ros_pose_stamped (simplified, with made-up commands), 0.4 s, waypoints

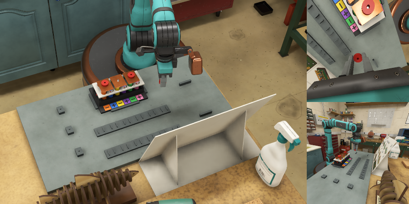R 660 -79 119, 1 1 -100, -99 16 -1, 25. Base. Camera 1774 -478 1411, -61 20 -77, 26 96 5
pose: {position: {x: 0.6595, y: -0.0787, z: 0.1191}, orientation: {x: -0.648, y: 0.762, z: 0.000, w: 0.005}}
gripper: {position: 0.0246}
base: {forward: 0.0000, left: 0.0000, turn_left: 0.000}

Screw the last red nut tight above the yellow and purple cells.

pose: {position: {x: 0.6236, y: -0.1783, z: 0.1276}, orientation: {x: -0.907, y: 0.422, z: 0.001, w: -0.001}}
gripper: {position: 0.0000}
base: {forward: -0.0001, left: 0.0000, turn_left: 0.000}
